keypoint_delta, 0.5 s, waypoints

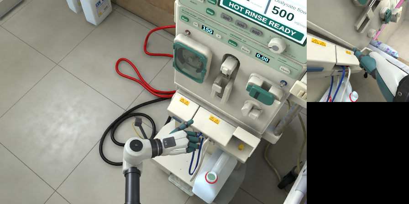R 86 1054 405, 59 79 19, 78 -61 13, 0, tips 66 92 83, 22 55 82, 5 56 86, -10 50 80, -30 44 66. Camera 1662, -4 88 47, 100 5 0

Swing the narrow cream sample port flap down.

R587455453514495476513494469t498503498i500501501m500500500r503500500l497502502
